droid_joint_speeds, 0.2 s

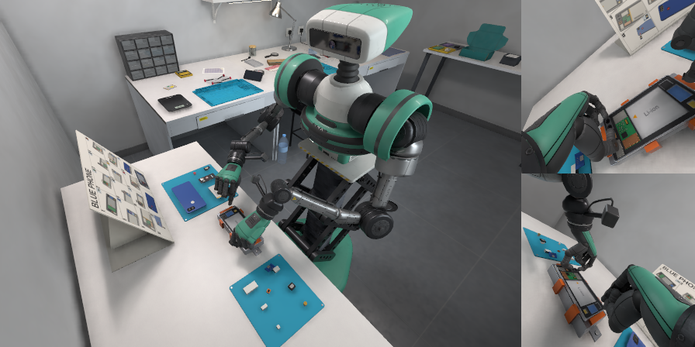R joints -3 35 -18 127 41 -31 -11, 447 -70 874, 44 37 -82, 62 53 58, 0, tips 21 44 80, 18 46 124, 6 44 74, -10 40 66, -22 39 60. L joints 17 14 -30 116 -2 -84 33, 476 74 828, 3 -3 -100, -100 2 -3, 12, tips 18 -28 107, 18 -64 109, 6 -44 64, -10 -42 58, -22 -41 52. Torso joints 253. Base. Camera 719 471 1527, -45 -60 -66, -81 59 2

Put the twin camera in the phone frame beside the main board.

[0.00, 0.00, 0.00, 0.00, -0.01, 0.00, 0.00, 1.00, 0.000, 0.000, 0.000, 0.000, 0.000, 0.000, 0.000, 0.000, 0.000, 0.000, 0.000, 0.000, 0.000, 0.000, 0.000, 0.00, 0.01, 0.01, 0.00, 0.01, 0.01, 0.00, 0.86, 0.000, 0.014, 0.000, 0.000, -0.010, 0.001, 0.000, 0.000, 0.000, 0.001, 0.005, 0.000, 0.000, 0.000, 0.000, 0.000, 0.000, 0.000, 0.00]
